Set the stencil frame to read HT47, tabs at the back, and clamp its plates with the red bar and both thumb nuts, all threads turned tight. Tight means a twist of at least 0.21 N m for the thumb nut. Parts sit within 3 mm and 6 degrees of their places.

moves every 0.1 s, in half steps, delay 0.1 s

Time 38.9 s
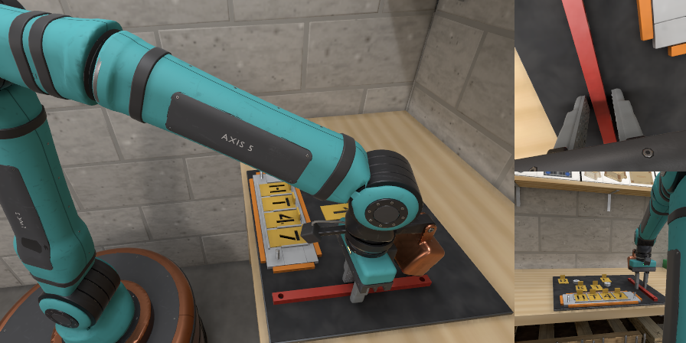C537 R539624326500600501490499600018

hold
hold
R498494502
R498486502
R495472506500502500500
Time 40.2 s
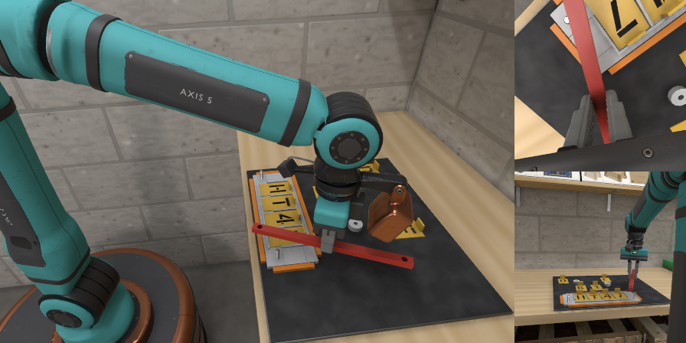C537 R526609344501600499546500589015

R419498612503600501500
R420498612503602500500
R420500610500600500500
R426506602500592500500
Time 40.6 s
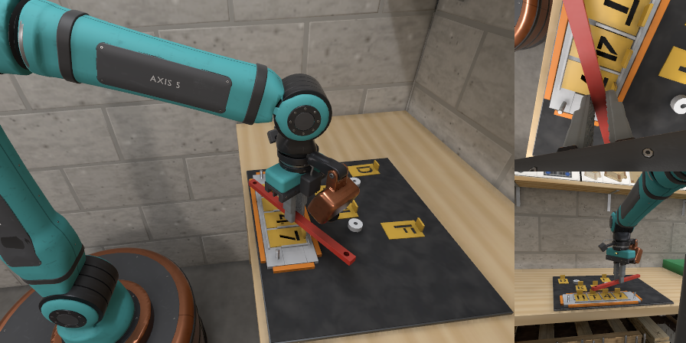C537 R513609362501600500587500549015

R436518586500578500500
R454526563502558501500
R470528542502536501500
R486522522502518500500
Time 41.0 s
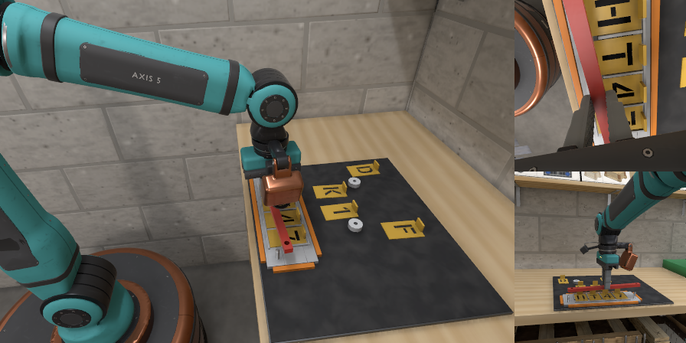C537 R504613374501600499599499513015

R493512511
hold
hold
hold
R500500500
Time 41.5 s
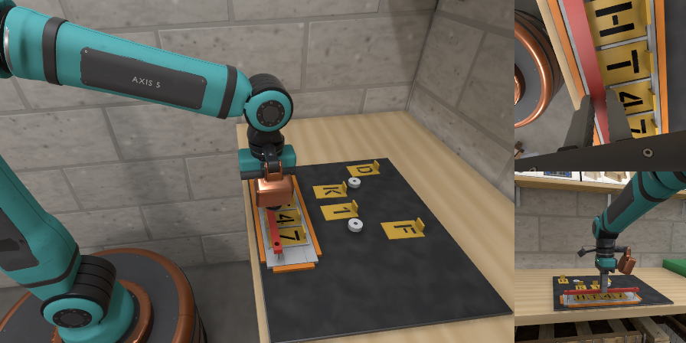C537 R504615375501600500599500510015

R500502500500502502500
R500508500
R500514500
R500522500
R498526502
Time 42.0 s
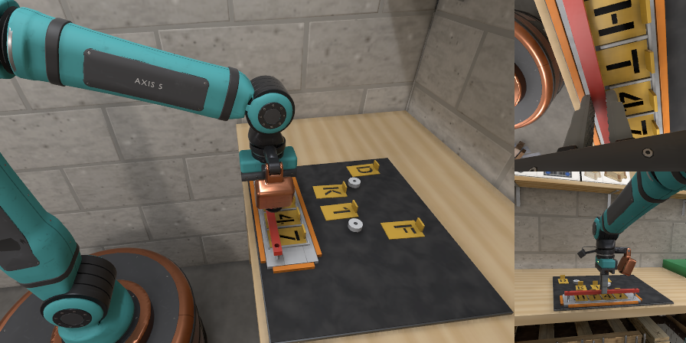C537 R504616375500600500600500509015

R498526502
R498522502
R498514502
hold
